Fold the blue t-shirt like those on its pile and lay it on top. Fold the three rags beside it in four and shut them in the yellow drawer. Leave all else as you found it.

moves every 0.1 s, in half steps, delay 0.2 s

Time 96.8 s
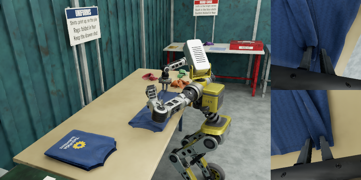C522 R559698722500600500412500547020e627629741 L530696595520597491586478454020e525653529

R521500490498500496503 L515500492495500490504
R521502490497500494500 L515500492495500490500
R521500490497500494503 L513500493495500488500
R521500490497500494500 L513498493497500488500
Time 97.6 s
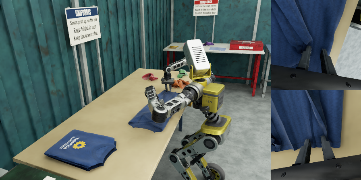C522 R568698718508600497412509546025e630629742 L536695591535592485581462456024e525653529

hold
R500502500500500498500
hold
R500500500
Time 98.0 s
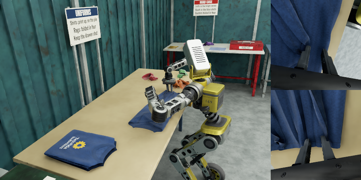C522 R569698717509600496412509546025e631628742 L537695591537591483580459457027e525653529

hold
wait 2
R504468502503500506508 L491472495500500502506
R506434503503500510515 L485446491503500506513
R508418503505500512500 L483436492503500510500
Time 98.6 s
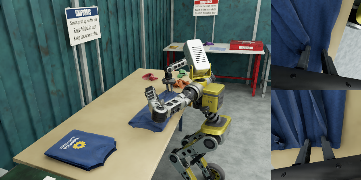C522 R570696717508600497412508546027e633628742 L536693591537592484581460457028e525653529

R506424503505500512500e533474491 L483440492503500508500
R504446504 L485454493503500506500
R502470504500502502500e508492495 L485472495502498504500e504486498
R498482504e502494498 L486484499500498504500e504482498
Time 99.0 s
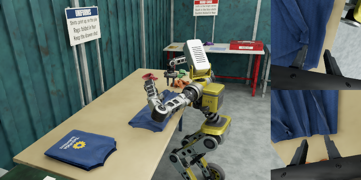C522 R571681717500600500412500547040e640623740 L533681589531594486583466456040e525651528

R498482504 L484482500500498504500e506476497
R501482506
R501482506500502500500 L494492499
R501484506
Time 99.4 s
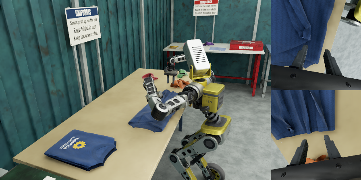C522 R571677719500600500412500547040e640622740 L531678589529595487584468456040e526648528

R500484504 L500500500
R500488504
hold
hold
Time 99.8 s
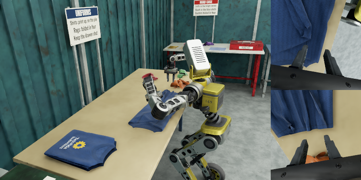C522 R571673720500600500412500548040e641621739 L530677589529595487584468456040e526648528

R505494512500500500503 L487486535505498510503
R512486523 L475472571508498517500e482412538
R515482531500498500500 L471464587508498519500e472414557
R515482529500498500497 L471466587508498519497e468436561
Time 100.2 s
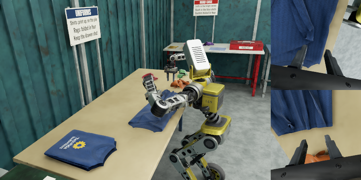C522 R573672722500600500412500548043e642622740 L528674596523597490586475456043e524638532

R515482527 L471466587510498519500e470448563
R517484528 L476468587510498519500e476450565
R521490528 L501478588511498511500e484450562
R525498526500498500500 L531490587512498503500e492452561
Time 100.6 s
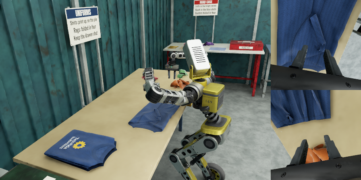C522 R576668728500600500412500547040e647623740 L522667615510599496589489456040e518625546

R527500525 L545496588512498501500
R529500525 L547496588512500499500
R529500525 L547496588512500499500
R529500525 L549496588512500499500e503464568
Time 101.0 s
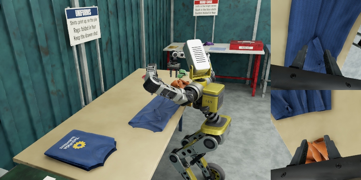C522 R582667734500600500412500547040e652626741 L530665634508600504590494456040e516615560

R527500525502498500500 L547496588514500499500e507464570
R529500525 L547494588514498497500e509470569
R527500525 L547494588512498497500e509476571
R527500525 L547496588512500499500e513480573
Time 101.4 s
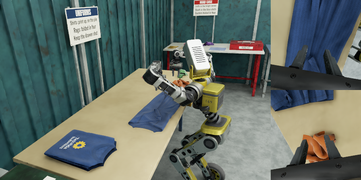C522 R588667739500600500411500546040e658629741 L540664653509599513590497456040e518608576

R529500525 L545496588512500499500e517482573
R529500525 L547496586512498499500e519484570
R530500523500498498500 L556496577512498497500e523486566
R532500521 L563498570512500497500e524488560
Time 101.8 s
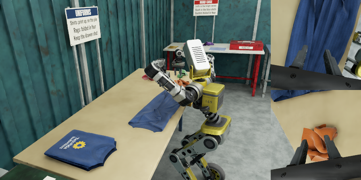C522 R594667745500600500411500546040e663633741 L551663671510597521590500457040e521604592

R532500521 L567498566512500495500e528490560
R532500521 L567500566512500495500e530492559
R532500521 L567500566512500495500e534494559
R532500519500498500500 L567498566510500495500e538498559
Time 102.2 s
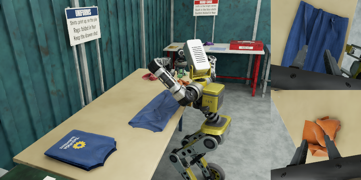C522 R601667749501600500411500545040e668636740 L565663686513595528590500457040e528601606

R532502519 L569498565510500495500e540500556
R532500521 L569498564512500495500e540502556
R534500521 L567498564512500495500e542504554
R534500521 L567498566512500495500e546508554
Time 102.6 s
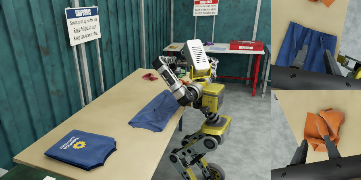C522 R608668753500600500410500544040e673640739 L580663700516592535590500457040e536601619

R532500519 L569498565510500495500e550510553
R528500519500498500500 L562498560510500495500e547512548
R519500512 L538500538
L513500513
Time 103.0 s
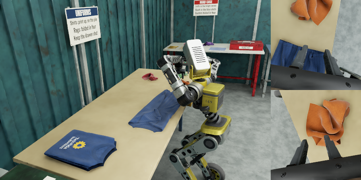C522 R615668758500600500410500544040e676644738 L595662714520589541590500457040e547603630

L500498500502500500500
hold
hold
R500490500e502484498 L500490500e500488500
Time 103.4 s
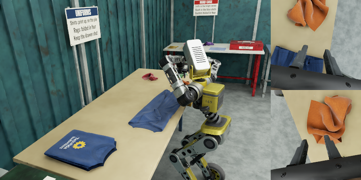C522 R616668758500600500410500543040e677645738 L596662716520588543590500457040e548604631

R500474500e502468498 L500474500e500472500
R500458500e500458500 L500458498e500460500
R500456500e500458500 L500456500e500458500
R500460500e500460500 L500460500e500458500
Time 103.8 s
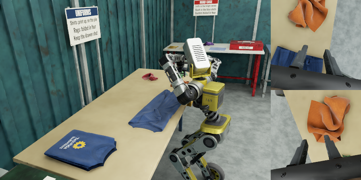C522 R616662758500600500410500543040e677639737 L596657716520588543590500457040e548599631

R500474500e502470500 L500474500e500470502
hold
hold
hold
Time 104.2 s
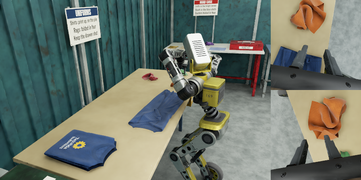C522 R616656758500600500410500543040e677633737 L596651716520588543590500457040e548592631

hold
hold
B499500503
B499500515
B500500532
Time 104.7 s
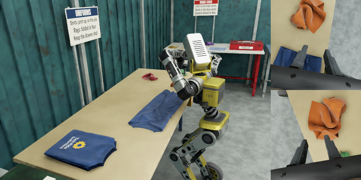C522 R616657758500600500410500543040e677633738 L596651716520588543590500457040e548593631

R496500498 B500500549
B500500559
R498500498 L498500498 B500500562
B500500557
